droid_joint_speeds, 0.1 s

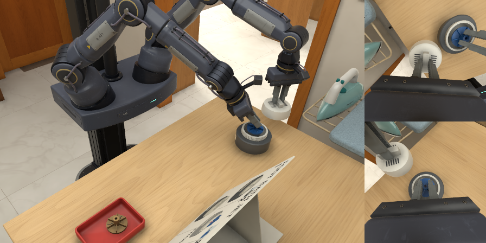R joints -44 60 -24 75 38 23 132, 601 163 939, 43 48 -77, 74 -67 0, 15. L joints -14 47 -34 62 4 73 138, 596 285 971, 0 0 -100, -51 -86 0, 15. Torso joints 499. Base. Camera 1019 -581 1591, -56 54 -63, 68 74 3

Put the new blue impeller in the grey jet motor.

[0.06, 0.06, 0.08, 0.04, 0.04, -0.12, -0.08, 1.00, 0.00, 0.00, 0.00, 0.00, 0.00, 0.00, 0.00, 1.00, 0.000, 0.000, 0.000, 0.00]
